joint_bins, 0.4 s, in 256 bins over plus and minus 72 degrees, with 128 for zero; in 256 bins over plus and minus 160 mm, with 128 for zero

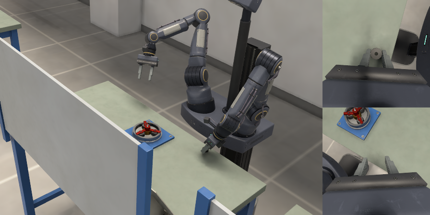R joints -20 -30 -47 121 -9 56 116, 299 -363 176, 47 33 -82, 57 -82 0, 48. L joints -14 19 -24 131 29 32 66, 341 154 25, 8 -45 -89, -98 -18 1, 30. Torso joints 471. Base. Camera 1565 1103 1208, -59 -61 -53, -74 67 5

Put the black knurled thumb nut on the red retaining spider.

128 128 128 128 128 128 128 112 105 133 130 118 123 128 162 0 128 128 128 128
